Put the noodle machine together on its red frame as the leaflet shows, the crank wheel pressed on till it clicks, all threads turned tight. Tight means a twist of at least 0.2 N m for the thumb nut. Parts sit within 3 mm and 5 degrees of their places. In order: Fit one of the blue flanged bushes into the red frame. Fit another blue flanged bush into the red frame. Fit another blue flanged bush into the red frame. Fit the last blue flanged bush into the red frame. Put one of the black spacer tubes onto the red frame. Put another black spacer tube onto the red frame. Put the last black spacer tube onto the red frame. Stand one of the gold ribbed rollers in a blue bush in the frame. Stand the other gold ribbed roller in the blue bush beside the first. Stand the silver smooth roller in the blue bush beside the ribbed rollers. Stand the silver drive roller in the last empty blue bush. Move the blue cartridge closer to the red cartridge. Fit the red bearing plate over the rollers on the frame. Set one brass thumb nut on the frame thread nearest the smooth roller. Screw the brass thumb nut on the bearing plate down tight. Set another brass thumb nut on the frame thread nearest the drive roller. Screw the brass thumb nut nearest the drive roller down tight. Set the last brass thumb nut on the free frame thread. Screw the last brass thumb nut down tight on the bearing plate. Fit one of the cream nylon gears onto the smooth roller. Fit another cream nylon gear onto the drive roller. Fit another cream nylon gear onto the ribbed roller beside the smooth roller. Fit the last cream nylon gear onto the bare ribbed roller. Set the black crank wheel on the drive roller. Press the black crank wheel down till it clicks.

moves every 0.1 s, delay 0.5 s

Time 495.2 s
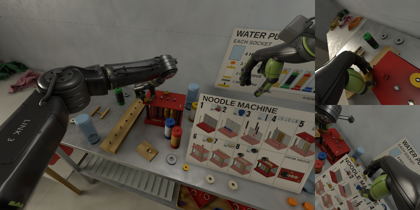C543 R568556329500600500484500599035t515522625i524572626m507571625r490540566l478539559e628533259 L487605372500600500581500442021t521471624i523432626m506438624r490460563l479461556e444549314 E501543

L514501497500549498500m500501500r500499498e475507491
L514499495500547498500i502508498r500499498l500499499e483502493
L513498494500542498500t500499500l500499499e489503495
L510497496501527498500t500498500m500501500r499499499l500499499e495505498
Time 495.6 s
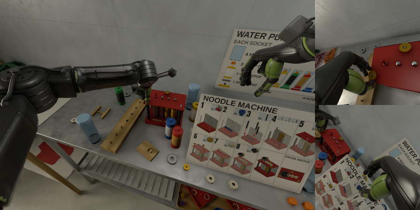C543 R569556329500600500484500599035t515522625i524572626m507571625r490540566l478539559e629533260 L486606372498600500526500404019t516470624i521430627m506441623r490460559l479461554e426547312 E501543

Lt500498500i501500501m500502500r499498499e499503500
Lt501497500i500501500l500499500
L498499500499500499500t500507503i501495502m500497502r500500502l500500502
Lt500510503i501493502r500502508l501502506
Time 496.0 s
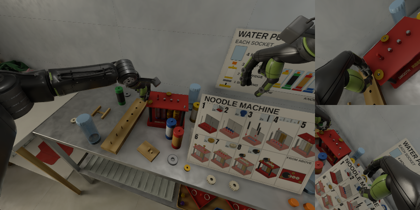C543 R569556329500600500484500599035t515522625i524572626m507571625r490540566l478539559e630533259 L486606372498600499459499409000t516459621i521448622m506441623r490459557l479460552e415548307 E501543

Lt500509503i501492502m500497502r500502507
Li501494502l500501504
Rt500506500i500491500m500492501 L500498499t500509500i501486501m500491500r500500502
Ri500489499m500489500 L499497499t500510500i501482500m500486500r500500502l500500502
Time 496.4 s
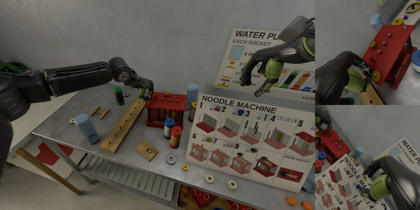C543 R568556329500600500484500599035t515522625i524572626m507571625r490540566l478539559e628533260 L488606372500600500439500421000t515458621i523446624m506443623r490457556l478458551e412549307 E501543

Rt500506500i500493500m500494500 L499493499i500483499m500490500r500500502
Rt500506500i500496500m500496500 L499484499t500504500i500496500m500496500
Rt500505500m500498500 L499479499500498500500i500504500r500501501l501500501
Rt500504499i499497499m500496499 L499484499500493500500i500506500m500501500r500501501
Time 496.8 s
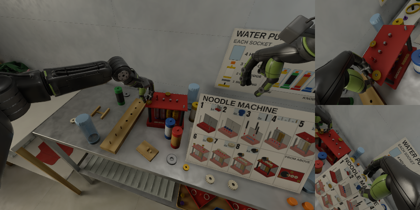C543 R568556329500600500484500599035t515522625i524572626m507571625r490540566l478539559e628533260 L488606372500600500438500421013t515468625i523440625m506440625r490459563l478460557e412549307 E501543

Ri500499500m500499500 L500491498500487500500
Rt500501500 L500495498500483500500i500502500
Rm500501500 L499497498500481500500
L500497497500481500500
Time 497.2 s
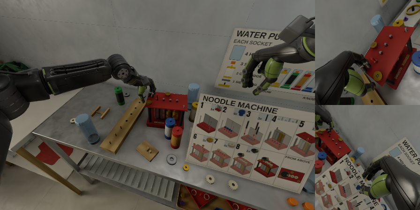C543 R568556329500600500484500599018t515529625i524562626m507563626r490540566l478539559e628533259 L488603371500600499439500421037t515477625i524422625m506428625r490459565l478460559e412548306 E501543

R496497501500499500500 L501497496500481500500e511489503
R490492508501495501500 L501497496500481500500e511491503
R482492517502491501500 L500497496500481500500e512494504
R474505526503488501500 L500499496500481500500e513495504
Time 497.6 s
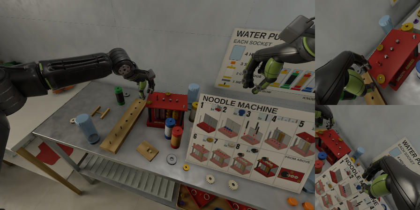C543 R568556329500600500484500599012t515533624i524560626m507560626r490540566l478539559e628533259 L488598371500600499453500412034t515477625i524428625m506429625r490460566l479460559e413544307 E501543

R468518532503486502500 L500499496500481500500
R467525534503486502500 L501499496500481500500
R467525534504487502500 L501498496500481500500
R467525534504487502500 L500499495500481500500
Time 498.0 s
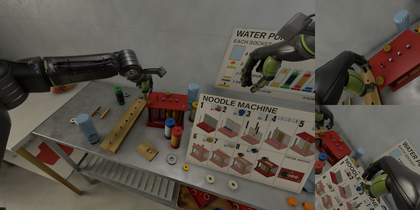C543 R567555331500600500481500598012t515533625i524560626m507560625r490540566l478539559e627532261 L488597370500600500480500402034t515478625i524429625m506429625r490460566l479460559e416540308 E501543

R467524533503486502500 L500499495500481500500
R467524533503486502500e478510531 L500499496500481500500
R468526534504486502500e476511530 L501499496499481500500
R470530532504487502500 L501499495499481500500
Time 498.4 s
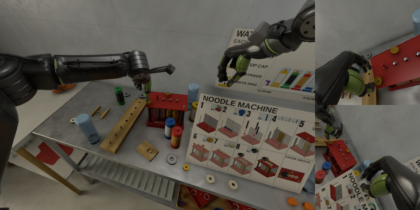C543 R555560344497600503463496593012t515533625i524560626m507561625r490540566l478539559e622532272 L489597369500600500508500400034t515478625i524429625m506429625r490460566l479460559e422539309 E501543

R473535527504487502500 L501499495500481500500
R479541521504487502500 L500499496500481500500
R486544514503487502500 L500501496500482500500e519502503
R493540507503490502500 L500507497500488500500e515504503
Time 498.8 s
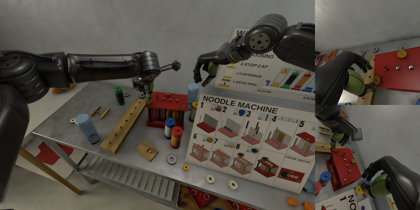C543 R541572359494600506445491583012t515533625i524560626m507561625r490540566l478539559e613535285 L489597368500600501536500407034t515478625i524429625m506429625r490460566l479460559e429538311 E501543

R497530502502493502500 L500510498500493500500e509505502
R499515499
R499503498501499500500 L499501498
hold
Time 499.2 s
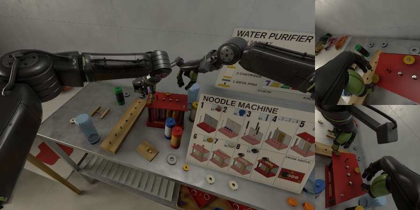C543 R530587371490599509430486570012t515533625i524560626m507561625r490540566l478539559e604544296 L490597366500600500561500421034t515478625i524429625m506429625r490460566l479460559e436538312 E501543

hold
L499504500t500498500i500501500
L500509501t501494499i499503500m500503500r500500499l500500499
L500511500t500497500i499501500m500501500r501500500l500501500
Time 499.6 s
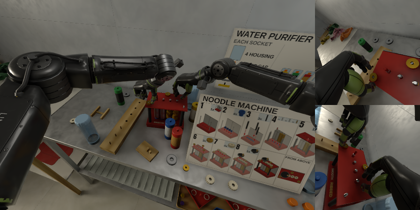C543 R528600373486599510423483561012t515533625i524560626m507561625r490540566l478539559e602554297 L490600366500600500571500429034t515478625i524429625m506429625r490460566l479460559e440540313 E501543

R499499499 L500509499500500500500t500493498i499504499m500504499r500500499l500500499
L499507499t500502500i501500500m500500501r500500501l500500501
L499504499i501499500m500500501
Lt500504501m500499500
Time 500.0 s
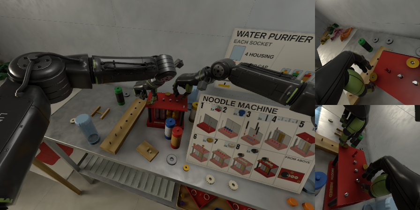C543 R528600373486598511423483561012t515533625i524560626m507561625r490540566l478539559e603554297 L490601366500600500571500429033t515477625i524429625m506429625r490460566l479460559e440540313 E501543

Lt500504501
hold
Lt500504501i500499501
R500499500
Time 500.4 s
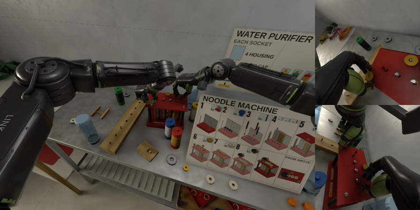C543 R528600373486598511423483561012t515533625i524560626m507561625r490540566l478539559e603554297 L491605366500600500571500429025t515472623i523432625m506432625r490460565l479461559e441543313 E501543

R504503502 Lt500504501
R507507505
R506510504
R501510501
R499508499 Li500499500
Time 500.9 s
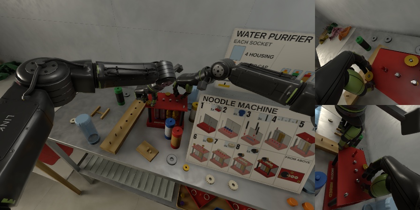C543 R528600374486598511423483561012t515533625i524560626m507561625r490540566l478539559e603554298 L491605366500600500571500429029t515475624i524431625m506431625r490460566l478461560e441543313 E501543

R499509498
R499512499
R499514499 Lt499501500
R498515499t499498500
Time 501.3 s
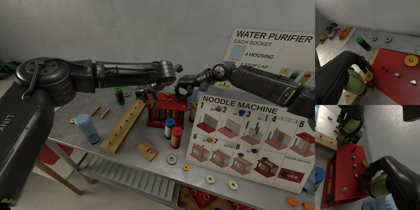C543 R530604375486598511423483561012t515534625i524560626m507561625r490540566l478539559e602556298 L490605366500600500571500429030t515476625i524431626m506431625r490460566l478461560e441543313 E501543

hold
Rt499497501 Li500501500
Rt499496502
Lt499495500i500506500m500504501
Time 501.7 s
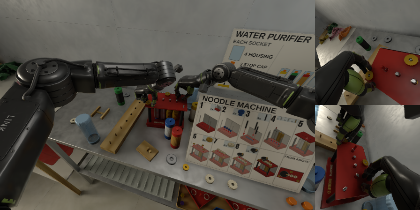C543 R530604376486598512423482561011t516535624i524560626m507561625r490540566l478539559e602557299 L490605367500600500571500429031t515477625i524430626m506431625r490460566l478461560e441543314 E501543

L499501501500501500500t500494500
L499501502500502500500t500494500i500507500m500505500
Rt499495501 L498502502500503500500t500494499i500502499m500506499
L499502501500503500500i500502499m500502499
L499501501499504501500t501489497i499506498m500505498r500500499l501500499
Rt499495502 L499501501499507501500t502479493i498512497m499509496r500500497l501500497
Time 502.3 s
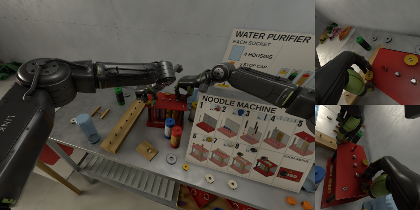C543 R530604377486598511423482561011t515535624i524560626m507561625r490540566l478539559e602557299 L490605367500600500571500429030t515476625i524431626m506432625r490460566l478461560e441543315 E501543

L499501501500513500500t503472489i498515495m499513494
L499501501501519500500r500500497l501500497
L499501501501521500500t502473490i498515495r500500497l501500498
L500500501500522500500r500500497l500500498e481496496
